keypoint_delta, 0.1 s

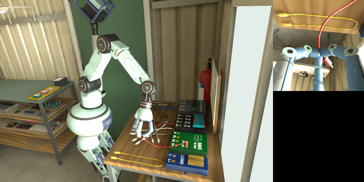R -35 574 761, -26 89 -36, 70 -9 -71, 0, tips 0 -5 133, 9 6 133, -6 3 134. Base. Camera 711, -4 39 92, 100 9 0

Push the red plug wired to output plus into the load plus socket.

R516502498492489480498493488t500511491i487491489m515491487 B500500500
